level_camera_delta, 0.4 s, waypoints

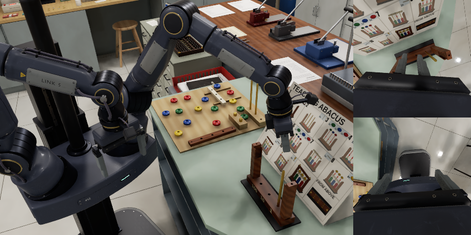R -191 573 643, 0 100 0, -77 0 -63, 110. L 276 648 754, 21 98 -3, -15 0 -99, 24. Base. Camera 1613, -5 57 82, 100 9 0

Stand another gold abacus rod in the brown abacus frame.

R500500500500500500500 L524502648500500500500 B500500500
